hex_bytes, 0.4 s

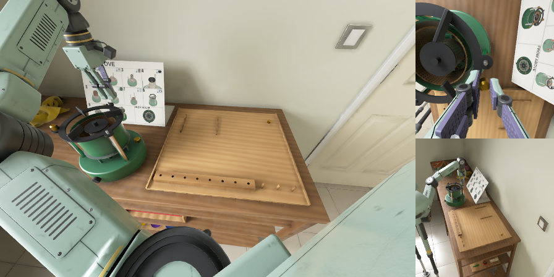R -345 254 468, 2 100 0, 10 0 100, 15. Base. Head -28 46. Camera 506, 0 72 69, 100 0 0

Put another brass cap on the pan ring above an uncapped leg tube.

9157F77DE800800800EEE800800800800800
